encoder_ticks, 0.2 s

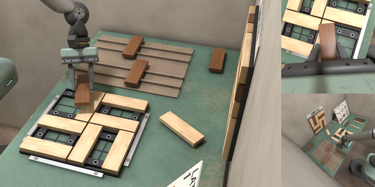R joints -19 19 -5 113 -39 51 -70, 521 7 81, 20 -48 -85, -93 -36 -2, 45. Torso joints 405. Camera 954 -769 765, -23 74 -64, 96 29 -1
1830,2262,1988,3334,1599,2624,1250,45,405

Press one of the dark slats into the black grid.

1879,2309,1969,3262,1622,2638,1216,35,405
